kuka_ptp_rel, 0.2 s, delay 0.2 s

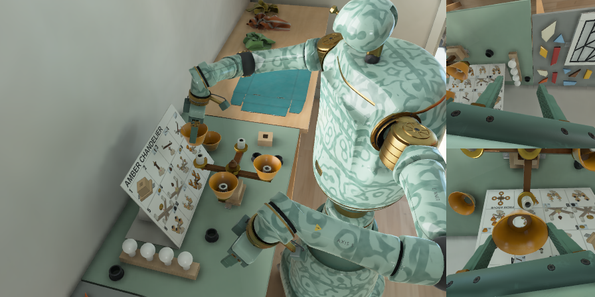R joints 76 30 -60 96 112 -134 115, 537 -164 259, 19 -4 -98, 17 99 -1, 91. L joints 102 79 -88 108 125 -83 9, 481 365 324, 35 -33 -88, 68 73 -1, 62. Torso joints 358. Base. Camera 556 850 1047, -8 -75 -66, -99 13 -3

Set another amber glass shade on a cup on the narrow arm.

R: PTP_REL {A1 -0.79, A2 -0.45, A3 -0.28, A4 -0.11, A5 -1.38, A6 0.80, A7 -0.29}
R: GRIP(80.9)
L: PTP_REL {A1 -0.05, A2 0.04, A3 -0.01, A4 -0.10, A5 0.04, A6 0.04, A7 -0.17}
